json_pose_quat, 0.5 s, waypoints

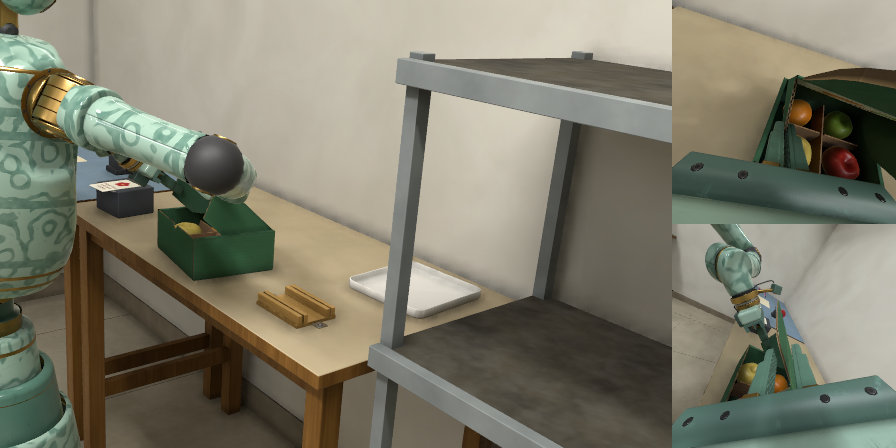R 407 -155 1059, 35 93 -10, 66 -17 73, 22. L 467 27 953, 77 -15 -62, -13 -99 8, 4. Base. Camera -592 -1501 1472, 69 65 -30, 70 -71 8
{"right": {"position": [0.407, -0.155, 1.059], "rotation": [0.127, -0.388, -0.632, -0.659], "gripper": 0.022}, "left": {"position": [0.467, 0.027, 0.953], "rotation": [0.063, 0.899, -0.045, 0.430], "gripper": 0.004}, "base": [0.000, 0.000, 0.000]}

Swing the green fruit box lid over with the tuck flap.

{"right": {"position": [0.407, -0.156, 1.058], "gripper": 0.000}, "left": {"position": [0.468, 0.025, 0.951], "rotation": [0.060, 0.900, -0.048, 0.428], "gripper": 0.005}}
